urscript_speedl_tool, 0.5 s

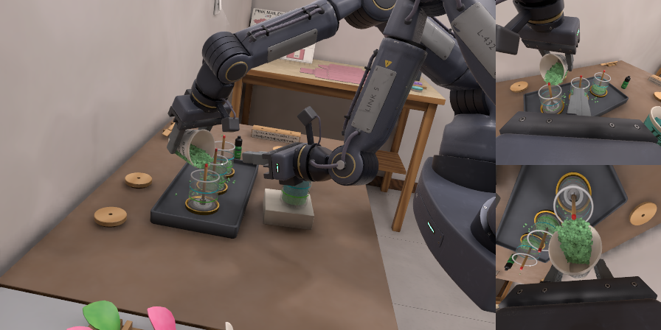R -88 338 874, -30 89 34, -75 0 -67, 51. L 46 336 841, -76 27 60, 62 1 78, 0. Base. Camera 462, 5 39 92, 99 -12 0

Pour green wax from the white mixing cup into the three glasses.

speedl(in_tool([0.011, 0.001, -0.029, 0.00, -0.50, 0.00]), a=5) # right
rq_move(148) # right
speedl(in_tool([0.000, 0.000, -0.001, 0.00, 0.00, 0.00]), a=5) # left
rq_move(255) # left
set_base([0.000, 0.000, 0.000])
